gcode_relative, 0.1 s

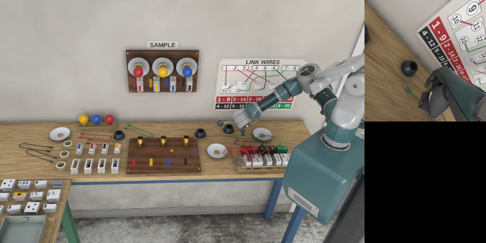R 547 -252 891, -13 -29 -95, 75 -65 10, 4, tips 18 33 106, 18 61 108, 6 43 74, -10 41 66, -21 39 60. Base. Camera -182 772 1916, 59 -51 -63, -63 -78 3

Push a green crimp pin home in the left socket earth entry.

G91 G1 X0.0 Y0.0 Z0.0 A0.0 B0.0 C0.0 S4.5
M100 (index) 0.0 1.2 0.1
